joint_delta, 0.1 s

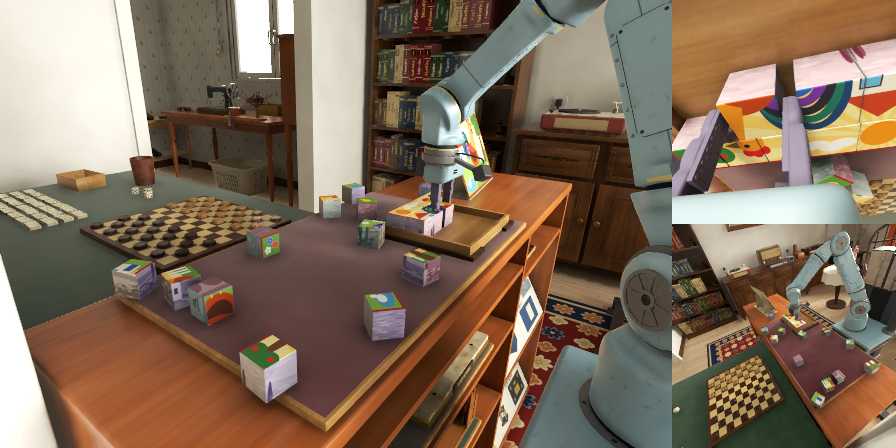R joints 46 22 27 114 -27 55 -28, 456 -182 58, 0 1 -100, -2 100 1, 46. Torso joints 347. Base. Camera 125 559 309, 58 -74 -34, -78 -62 0

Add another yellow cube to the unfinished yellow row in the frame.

R503482503482503540480499
